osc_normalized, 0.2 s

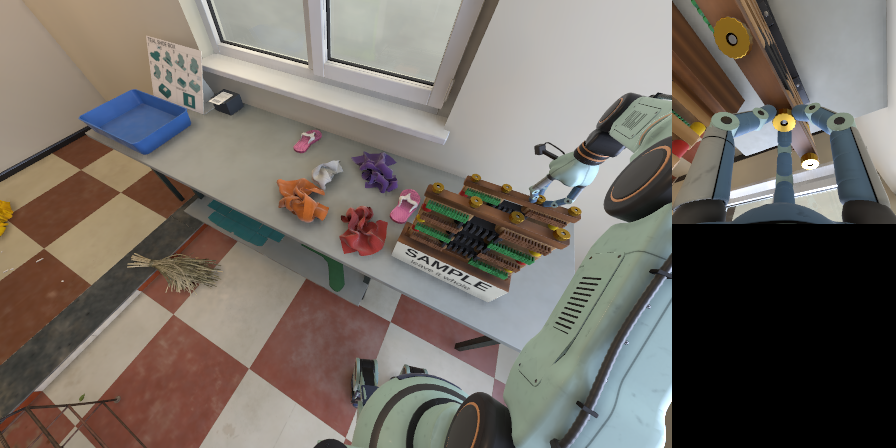R 553 -309 249, -1 0 -100, 22 -97 0, 22, tips 0 -19 146, 16 10 146, -16 10 147. Base. Camera 42 220 774, 54 8 -84, 14 -99 0

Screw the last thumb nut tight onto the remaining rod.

[-0.003, -0.006, -0.001, 0.000, 0.002, -0.712, 0.89, 0.006, 0.001, -0.002, -0.002, 0.009, 0.005, 0.000, -0.009, 0.000, 0.000, 0.000, 0.000]
